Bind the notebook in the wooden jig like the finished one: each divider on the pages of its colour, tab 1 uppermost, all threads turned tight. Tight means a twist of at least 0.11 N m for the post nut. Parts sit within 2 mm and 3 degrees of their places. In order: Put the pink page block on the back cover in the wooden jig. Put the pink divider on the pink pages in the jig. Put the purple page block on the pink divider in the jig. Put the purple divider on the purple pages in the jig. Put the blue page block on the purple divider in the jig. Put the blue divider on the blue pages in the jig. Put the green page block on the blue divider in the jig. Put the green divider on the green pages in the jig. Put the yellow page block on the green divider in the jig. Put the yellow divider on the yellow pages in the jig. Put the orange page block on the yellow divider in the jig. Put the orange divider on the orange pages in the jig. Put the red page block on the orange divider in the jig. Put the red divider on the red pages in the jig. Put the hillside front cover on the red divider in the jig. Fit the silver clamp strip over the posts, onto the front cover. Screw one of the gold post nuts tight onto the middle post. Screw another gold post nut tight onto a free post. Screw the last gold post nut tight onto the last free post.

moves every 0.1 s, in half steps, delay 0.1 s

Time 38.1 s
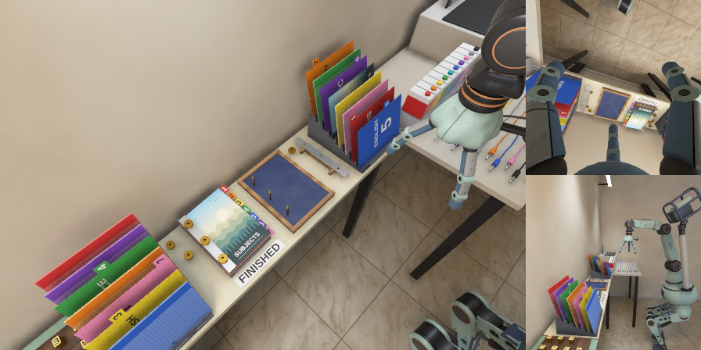C554 R576616335501600500416500445142t500418647i571541647m429541647e648563289

hold
B503501501
B510504504
B521509507
B531513510
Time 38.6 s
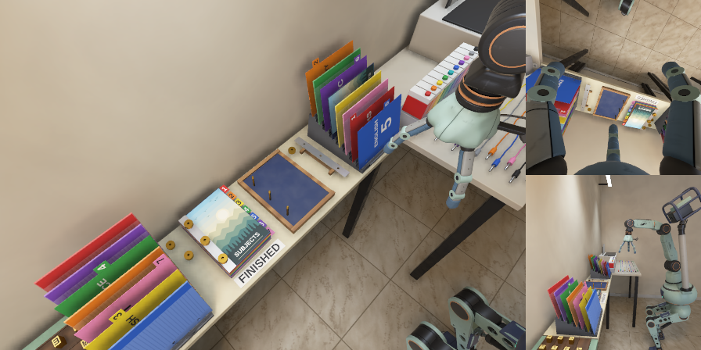C554 R573616336500600500417500445142t500418647i571541647m429541647e647563290

B540517513
B547520516
B553522519
B558524520
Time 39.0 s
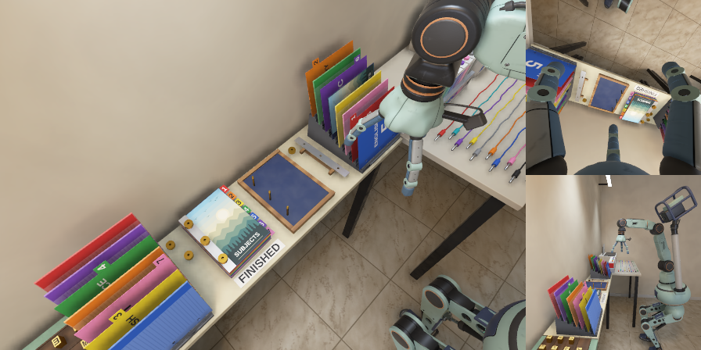C554 R554616343500600500419500441142t500418647i571541647m429541647e631563299

B560525520
B561526521
B560526521
B557524520
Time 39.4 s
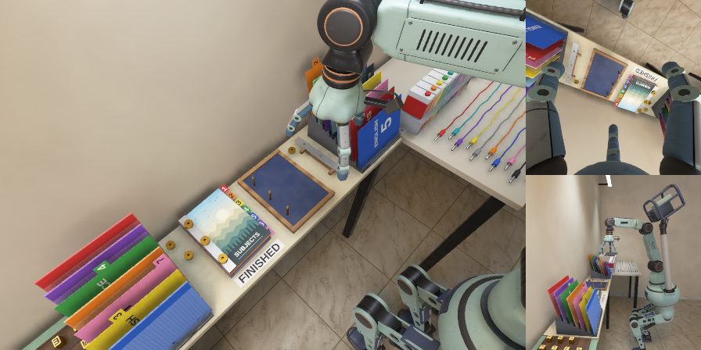C554 R526616352501600500423500436142t500418647i571541647m429541647e606563313

B553523518
B546520516
B538516513
B530512511
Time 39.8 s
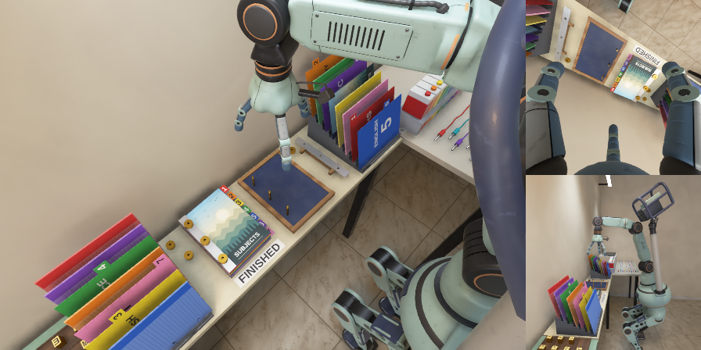C554 R503617358501600500426500433142t500418647i571541647m429541647e583563323

B521508507
B510504504
hold
hold
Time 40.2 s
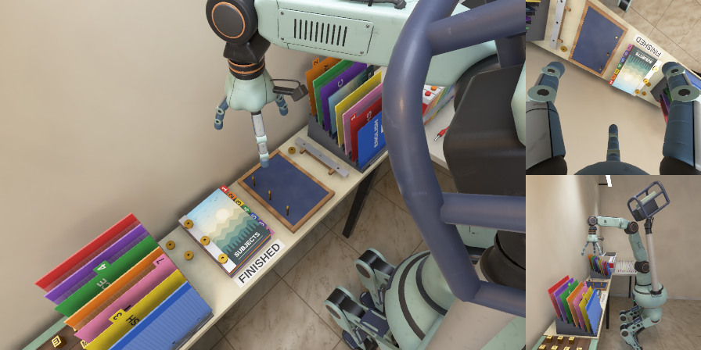C554 R493617360501600500428500431142t500418647i571541647m429541647e573563327

hold
hold
hold
hold
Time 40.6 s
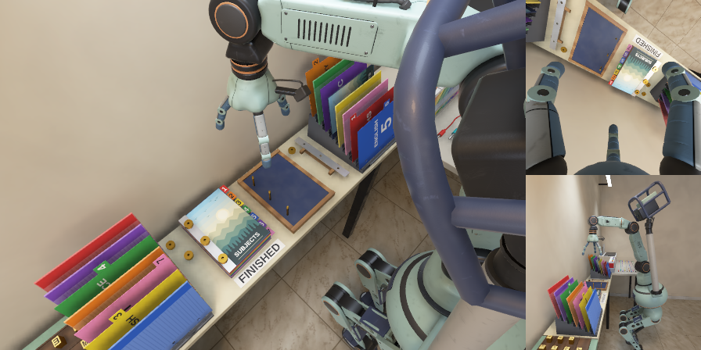C554 R494616359501600500428500431142t500418647i571541647m429541647e573563327

hold
R500496500
R500488500e501488498
R500476500e501474498
R500464500e501462498
R500454500e499460498
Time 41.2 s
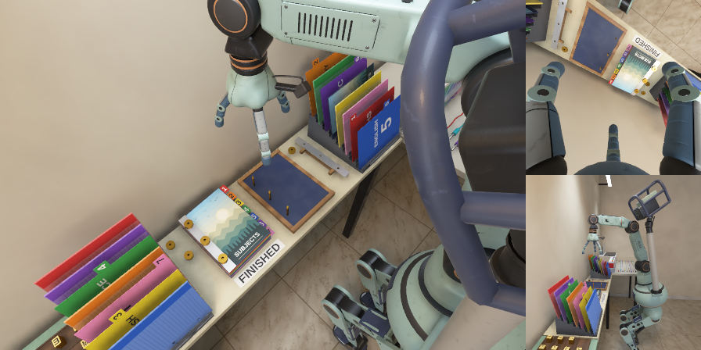C554 R494614359501600500428500431142t500418647i571541647m429541647e573560327

R500446500e498460499
R499450502e498460499
R499456502e498460499
R500460500e500460500
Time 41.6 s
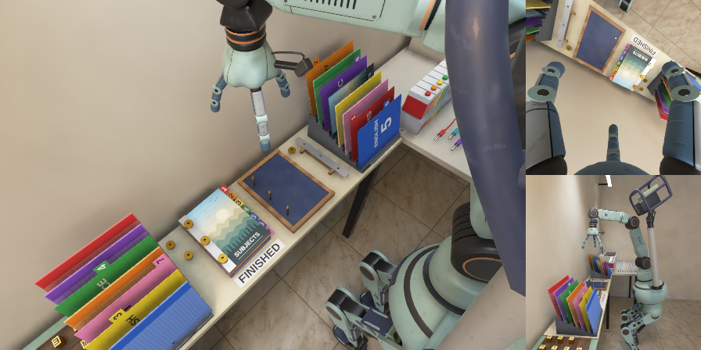C554 R493603359500600500428500431142t500418647i571541647m429541647e573551326

R500460500e501460498
R500458500e500458500
R498456501e500456500
R498456501e501454498
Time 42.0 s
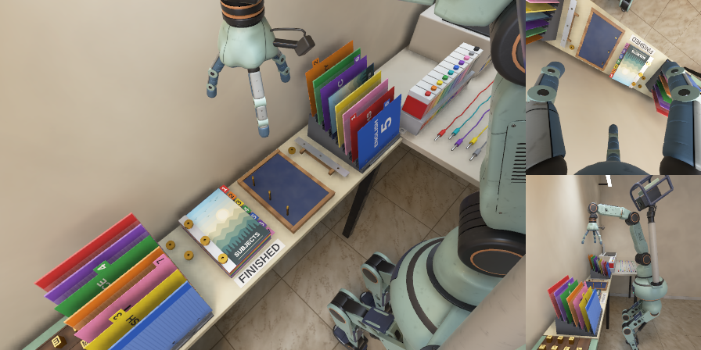C554 R494593359501600500428500431142t500418647i571541647m429541647e573543326

R500456500e502452499
R500456500e502450499
R500456500502500501500e502450499
R499460502e502450499
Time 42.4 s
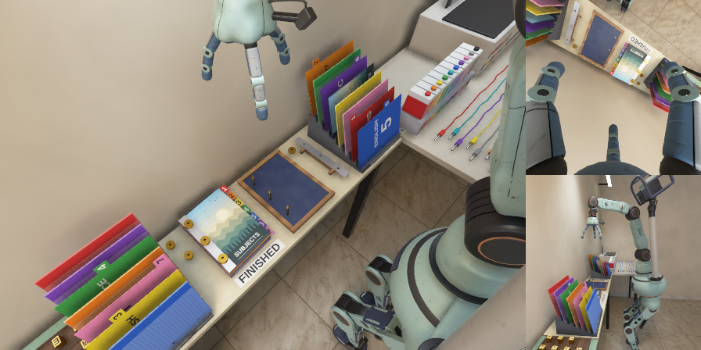C554 R493584359501600500428500431142t500418647i571541647m429541647e573532326

R500462500e502450499
R498464499e501448498
R500476500498500499500e502448499
R500488500e502466499
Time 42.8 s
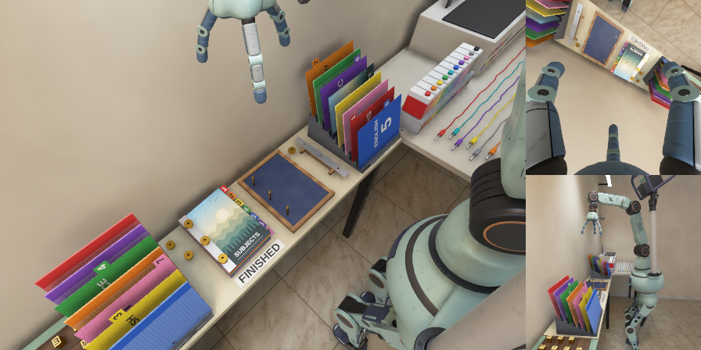C554 R493575359500600501428501431142t500418647i571541647m429541647e573521326

R500500500
hold
hold
hold
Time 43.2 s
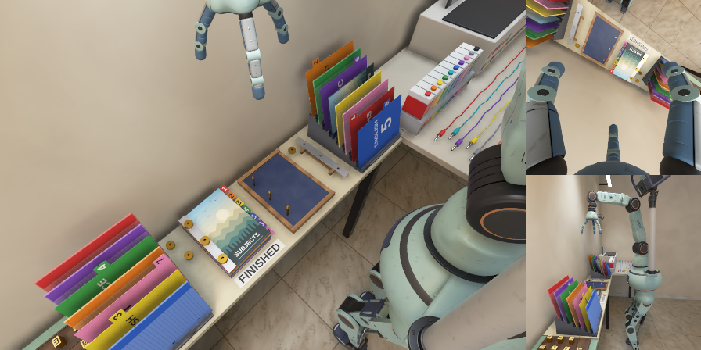C554 R493574360501600499428500431142t500418647i571541647m429541647e573517326

hold
R505504514496504499500t500509500i492495500m508495500
R517512523494510498500t500512500i490494500m510494500
R531522539490518499500t500511500i491495500m509495500
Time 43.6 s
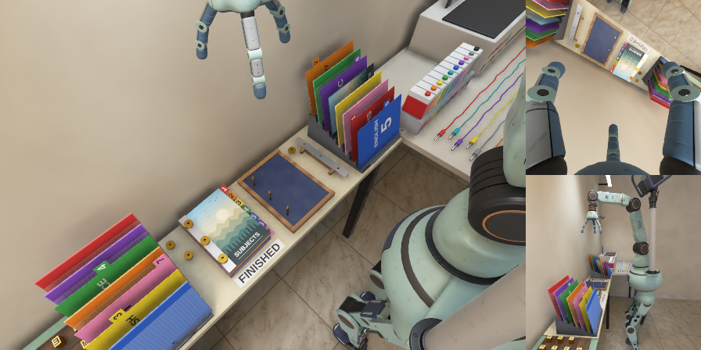C554 R494574360501600499427500432142t500421647i568539647m432539647e573517326

R543530557484526498500t500508499i491495499m509495499
R553538574481534495500t500506500i491495500m509495500
R562548587479538494500t500505500i491495500m509495500
R566550588478540496500t500506500i490494500m510494500
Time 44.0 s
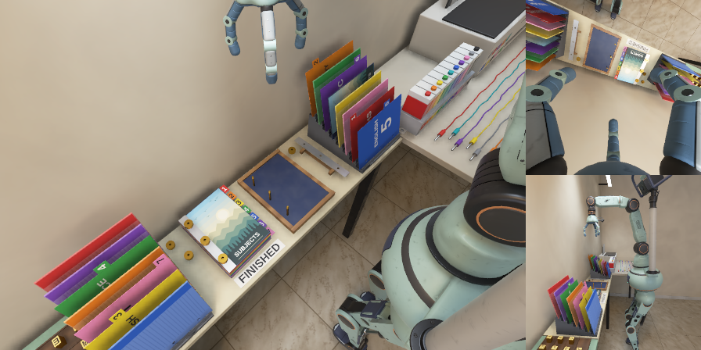C554 R501579369501599489417495444116t500433647i557533647m443533647e573518330

R568550588476542496500t500507500i490494500m510494500
R570552589477542494500t500508500i490494500m510494500
R568552586479540494500t500508500i490494500m510494500
R571552585479542494500t500508500i490494500m510494500
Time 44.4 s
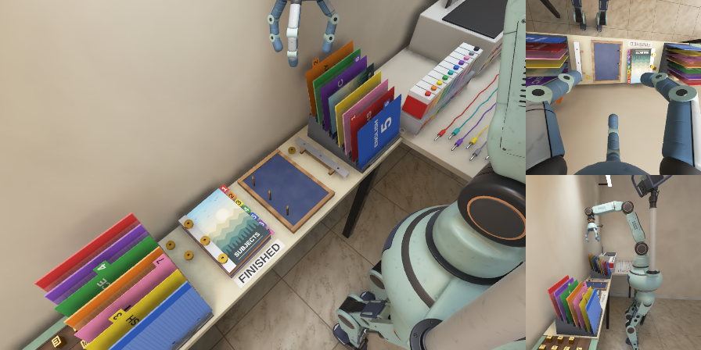C554 R515590388499596471404490473093t500441647i545526647m455526647e572521342

R575552584480542497500t500508500i489494500m511494500
R577552578482542497500t500509500i489494500m511494500
R580552575482542497500t500512500i489494500m511494500
R581552569482542499500t500512500i489494500m511494500
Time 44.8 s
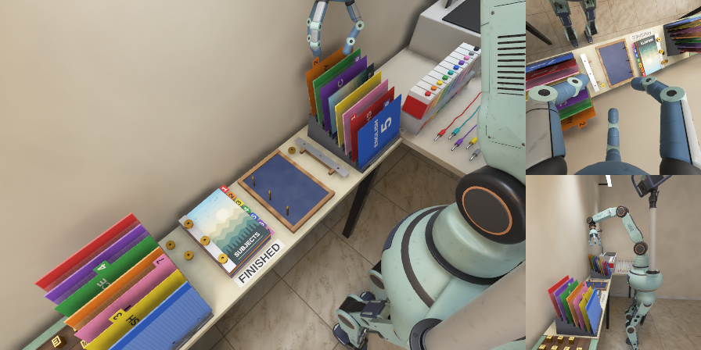C554 R533603408488589456401492511063t500453647i531518647m469518647e574527358

R584554567484544500500t500512500i489494500m511494500
R588554567484544500500t500513500i493496500m507496500
R589556563484544500500t500513500i495497500m505497500
R588560560485544500500t500513500i496498500m504498500
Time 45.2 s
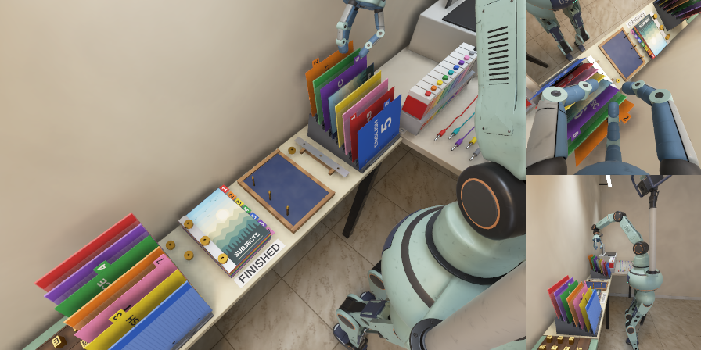C554 R551615423473582450410496543034t500469647i519511647m481511647e582536373

R586562558486542498500t500504498i492495497m508495497
R586566552486540498500t500513494i481489489m519489489
R581572546487538501500t500505498i494497497m506497497
R569570537491532502500t500511496i490494494m510494494
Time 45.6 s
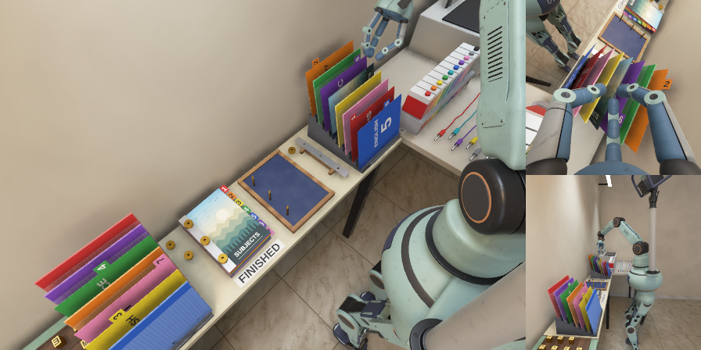C554 R569628436457577452428504570010t500482644i509505644m491505644e593547385

R554560524494524500500t500514493i484492489m516492489
R536546514496516499500t500495504i509506505m491506505
R521532508498510499500t500492505i510507505
R507516504
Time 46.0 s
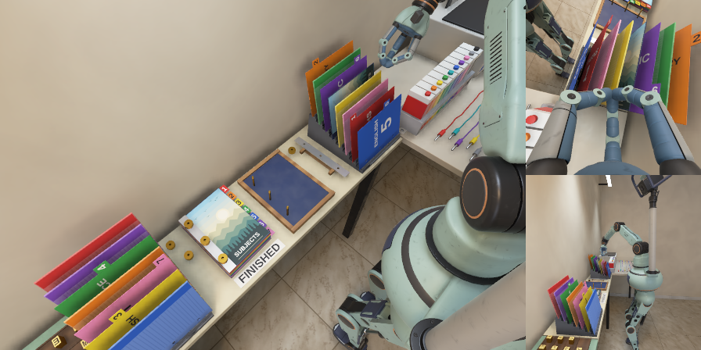C554 R581640442448573456442508581000t500491642i506502641m494502641e602556392

R502504501
hold
hold
hold
R501508498
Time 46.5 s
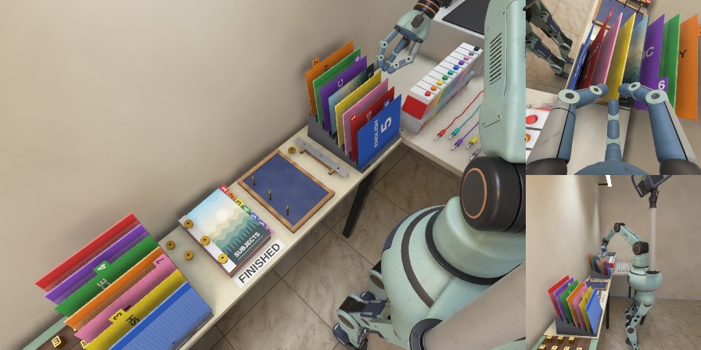C554 R582643442447573457444508583019t500482647i515508646m485509647e603558393

R502518494
R503530490
R504538486
R503536488
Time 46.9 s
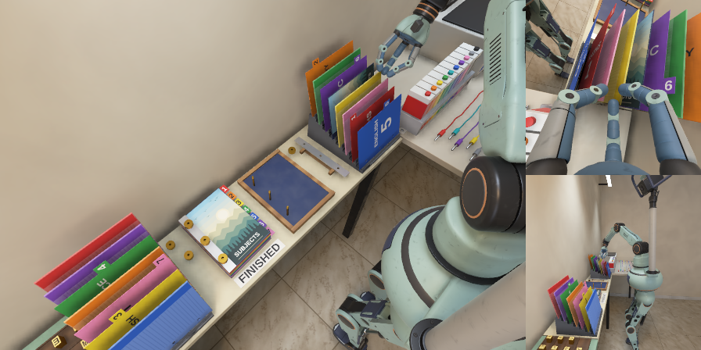C554 R583647441447573457444508583019t500482647i515508646m485509647e603558393

R504530493
R503522495
R503512497
R502506499
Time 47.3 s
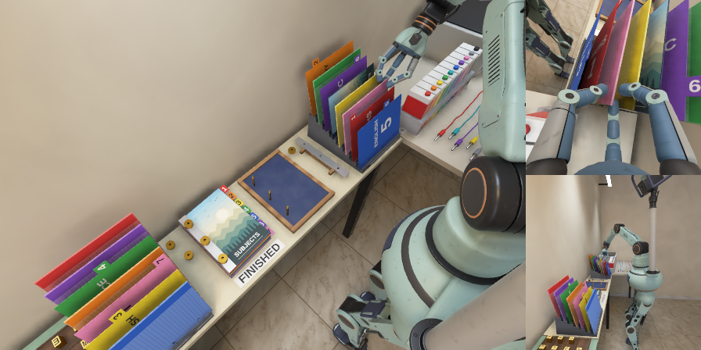C554 R584654439447573457444508583019t500482647i515508646m485509647e604560394

R500502500
hold
hold
Rt500505500i496498501m505497500
hold
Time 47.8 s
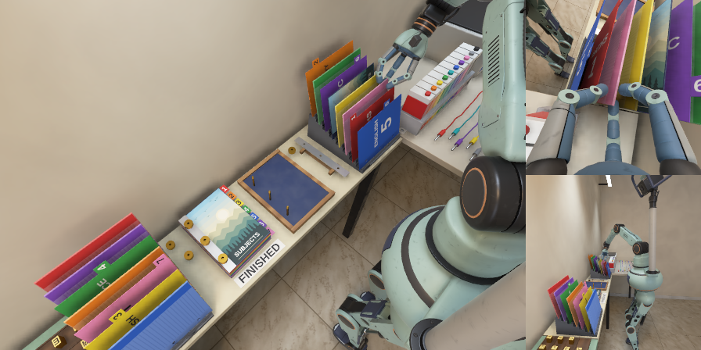C554 R584655439447573457444508583019t500482647i515508646m485509647e604560394

Rt500505500i495498500m505497500
Rt500505500i494497499m506497499
Rt500505500i494497500m506497500
Rt500500499m506497499
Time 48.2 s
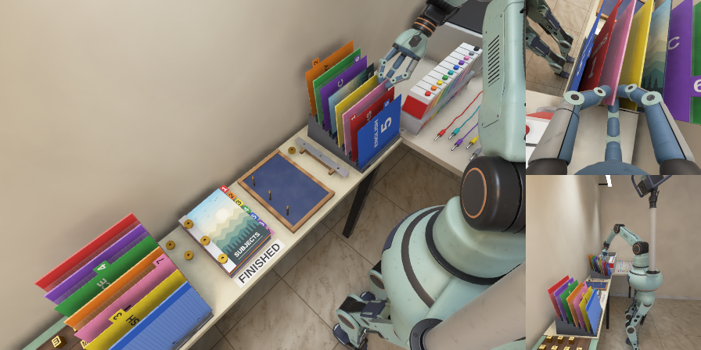C554 R584655439447573457444508583009t500488647i511507647m489506647e604560394

Ri494496499m505496499
Rt500514493i485490489m516490489
Rt500527485i472483475m528483475
Rt500534476i464479461m536479460
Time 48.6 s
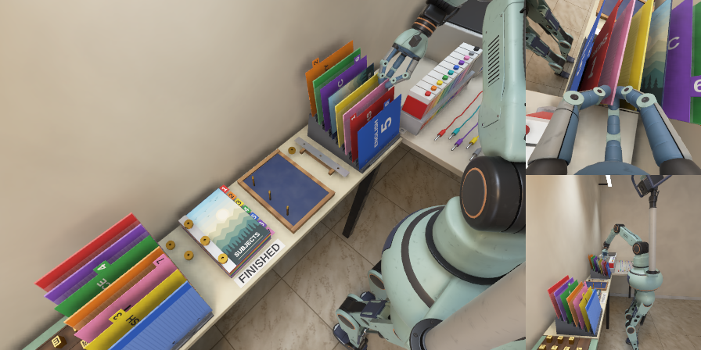C554 R584655439447573457444508583003t500487647i507504648m494504648e604560394

R500498500i465479462m535478461
R498492501m535478462
R493482502
R486466498
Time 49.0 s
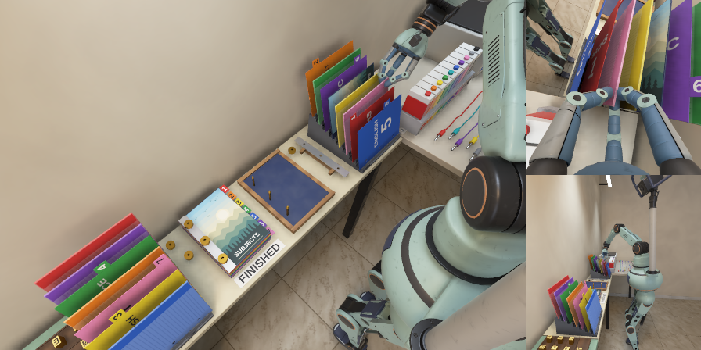C554 R584654439447573457444508583000t500492646i505505646m496505646e604560394

R479452494497502503500
R463446482492504508500m534478462
R448446468488506513500
R432456451483510518500
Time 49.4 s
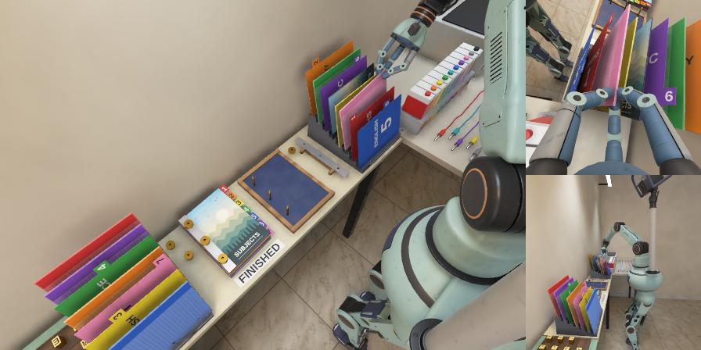C554 R579645437445571456445509583000t500492646i505505646m496505646e602555391

R422470436478514521500
R416484428474520522500
R416494426472524521500
R420502425469528517500
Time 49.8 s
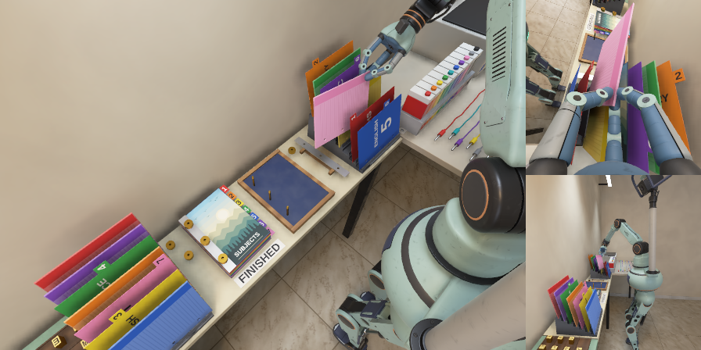C554 R562637424432556453452515587000t500492646i505505646m496505646e597548386

R428504427465530514500
R436506427462530511500
R447506428461530508500i466479463m534479463
R460510432461530506500
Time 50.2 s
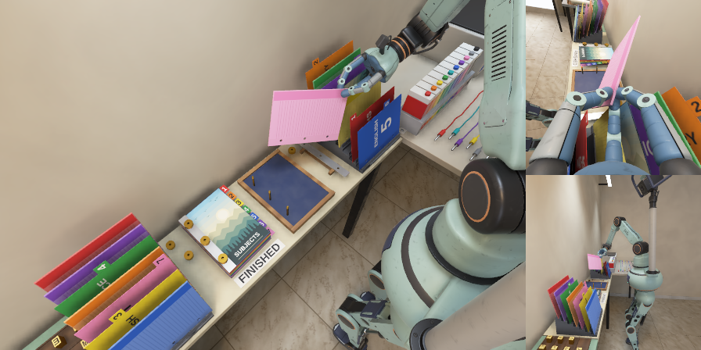C554 R545637408417537458469533589000t500491646i505504646m496504646e593544383

R469512436460528504500
R476518440458526503500
R482524444460526504500
R488532451460526504500
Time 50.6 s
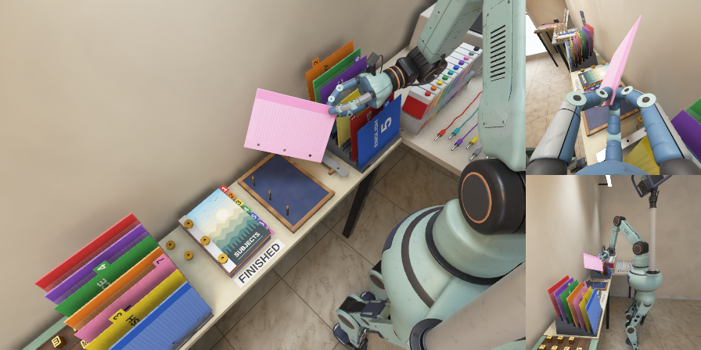C554 R538639394408523468487559580000t500492646i505504646m496504646e592544382

R492538452459526506500
R495542455459526506500
R499544458459526506500
R501550459459526506500
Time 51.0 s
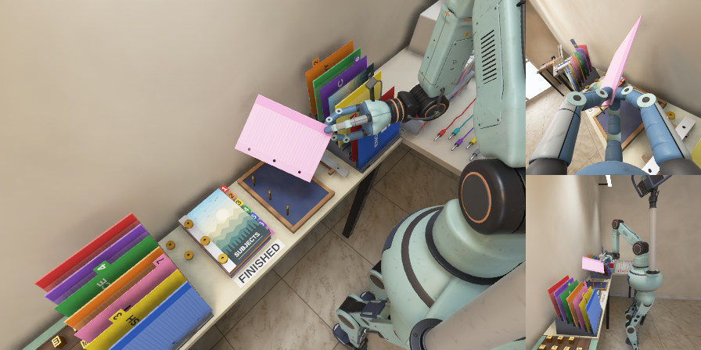C554 R535647384402512481499580560000t500491646i505504646m496504646e592552389

R500552461459524506500
R500558461459524506500
R500564461462524504500
R500562467468520504500
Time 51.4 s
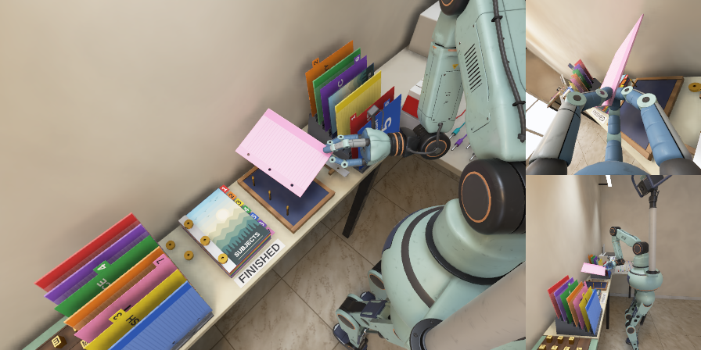C554 R535658376400505498504595532000t500491646i505504646m496504646e594571400

R501556473472516505500
R501546482481512503500
R499532487489508501500
R500516494494504500500
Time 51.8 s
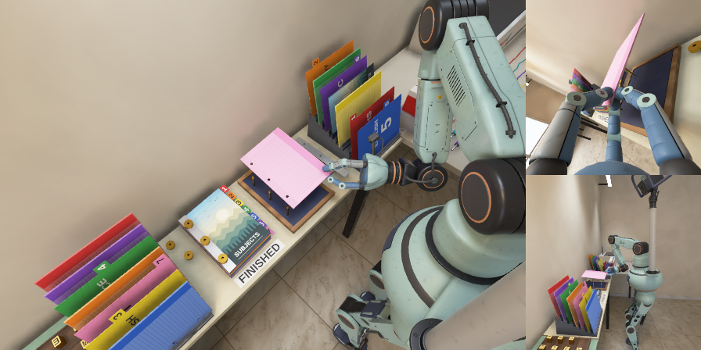C554 R536670370401503511504599511000t500491646i505504646m496504646e594592406

hold
hold
R499508502503496497500
R499516502502494494500
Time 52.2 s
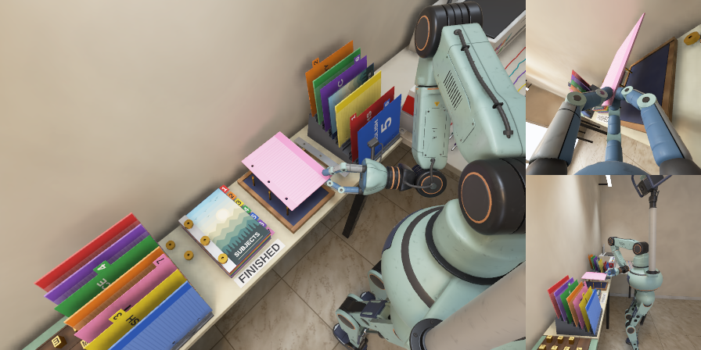C554 R536672370401503512504600508000t500491646i505504646m496504646e594596407

R499518502502494494500
R499516502502494494500
R500510500
hold
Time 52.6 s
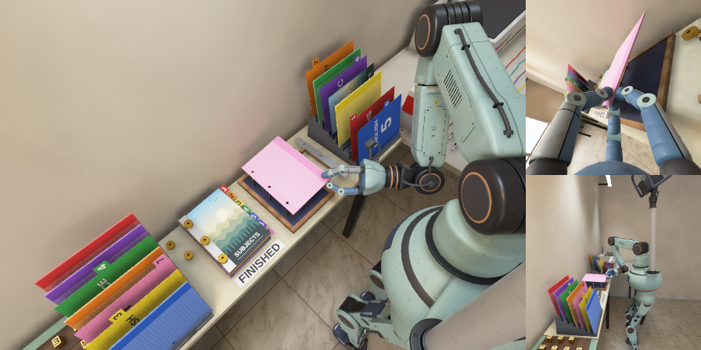C554 R535676370401508508509599509000t500491646i505504646m496504646e594595407

hold
R500500500
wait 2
R498504499
R499508498
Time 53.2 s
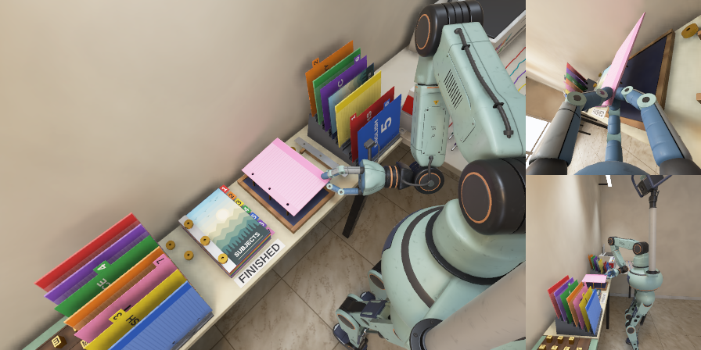C554 R535677370401508508509599509000t500491646i505504646m496504646e594595407

R501510498
R500510500
R500514500
R500518500
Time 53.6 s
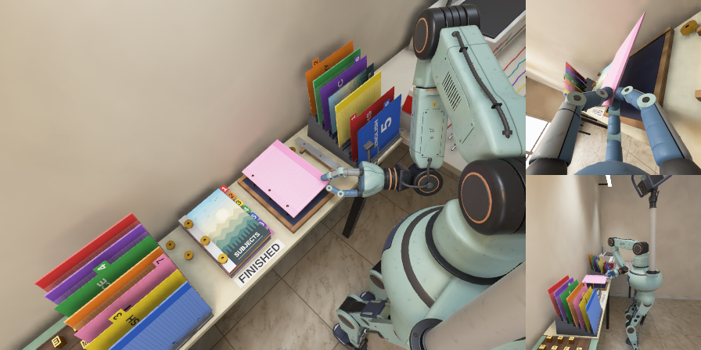C554 R535678370401508507509599509000t500491646i505504646m496504646e594597407

R500522500
R500524500
R500522500
R500516500
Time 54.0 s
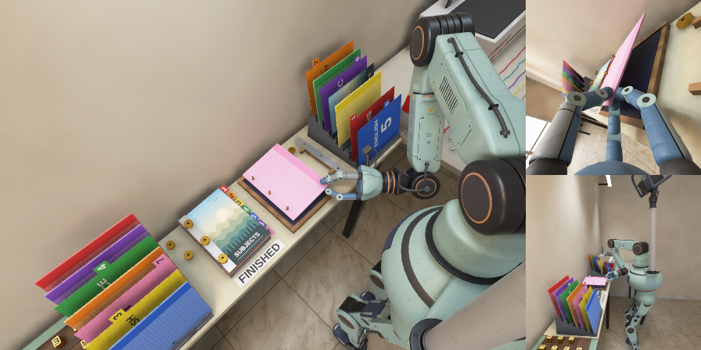C554 R535683369401508507509599509000t500491646i505504646m496504646e593602407

R500508500
hold
hold
Rt500524484i472483474m528482474
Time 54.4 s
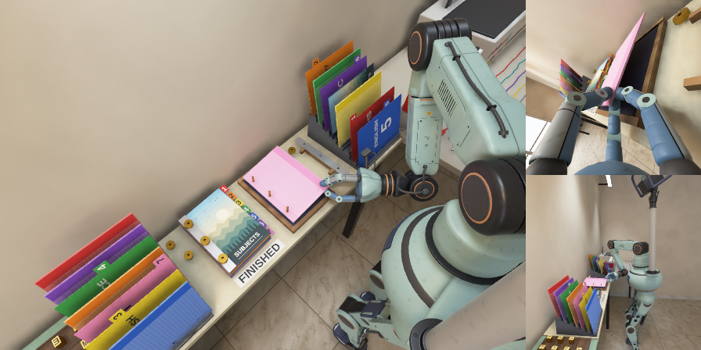C554 R535686370401508507509599509000t500491646i505504646m496504646e593604407

Rt500509495i489493493m511493493
Rt500499500i501500500m499500500
Rt500497500i502502500m498502500
Rt500496499i504502499m496502499
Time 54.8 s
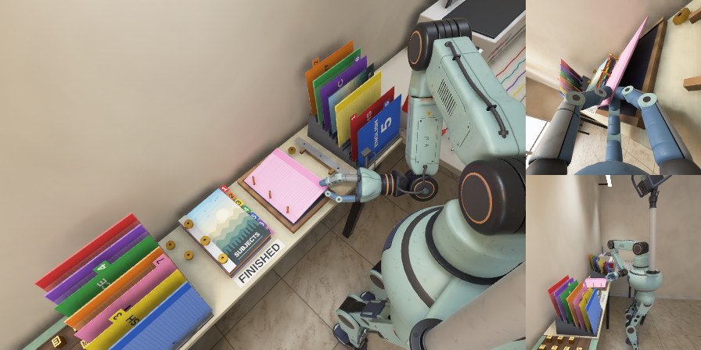C554 R535686370401508507509599509001t500489647i506505646m495505646e593604407

Rt500484499i514507500m485508500
Rt500485500i514507500m484507500
Rt500491501
hold
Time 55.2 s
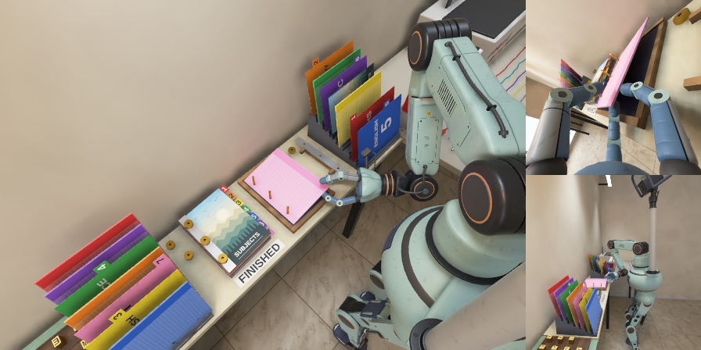C554 R535686370401508508509599509031t500474646i519512646m481512646e593604407

Rm496501500
Rm497500501
R501500498
R501500498501498498500
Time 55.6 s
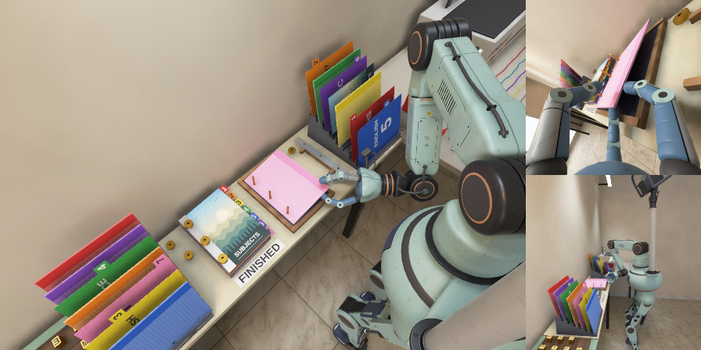C554 R535686370401508508509599509037t500474647i522513646m476514647e593604407

R503498497501496498500m500498500
R503498495500496500500
R502498492498496499500
R502498492498496499500
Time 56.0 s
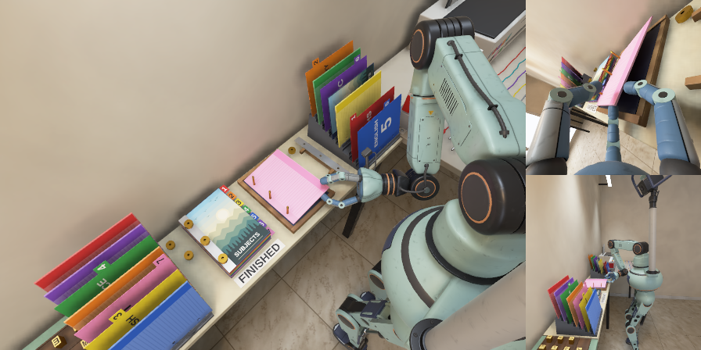C554 R536685369401509505509599510038t500474647i522513646m476514647e594604407

R502498494500496500500m501499500
R503500495500496500500
R503500495500494500500m501500500
R502498494
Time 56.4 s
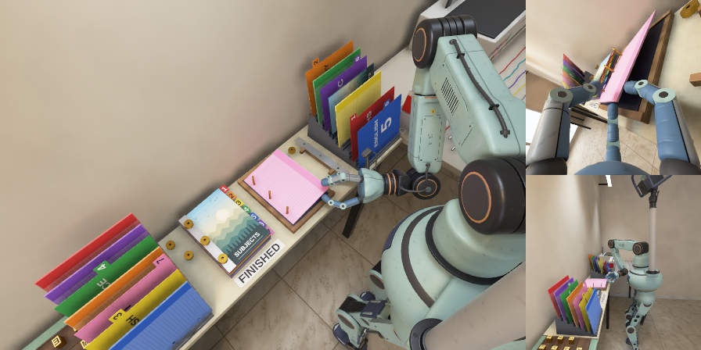C554 R536685367400509502509599510037t500474647i523514646m476513647e595603407

R502498494498496499500
R502498494498496499500
R503498495500496500500i500499501
R503498497500496500500
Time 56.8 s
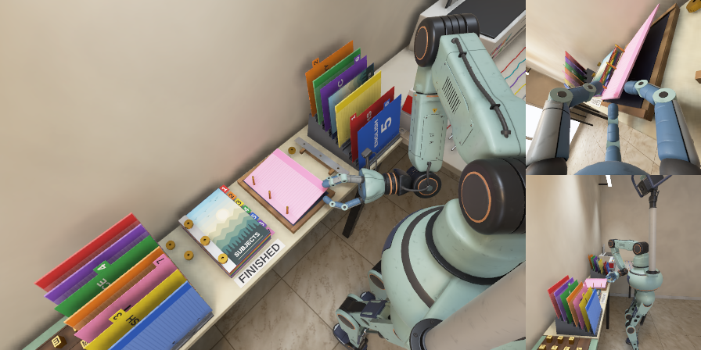C554 R537685366400509499509599509037t500474647i523514646m477513647e596602407

R500500500
R498500501i499498500
R497500503i499498499
R500500508
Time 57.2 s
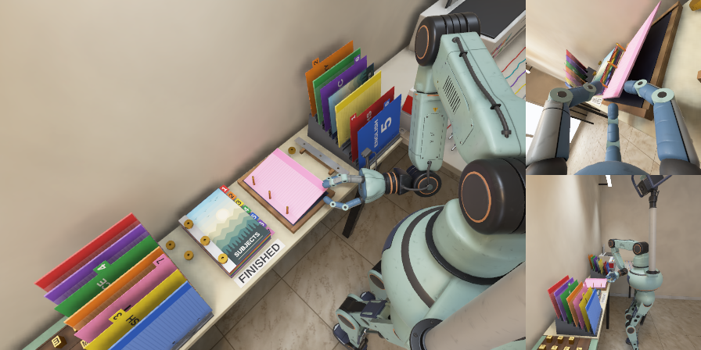C554 R537685366400509497509599509037t500474647i523513647m477513647e596601407

R509500513
R519500515
R520500511
R516500508i500501500
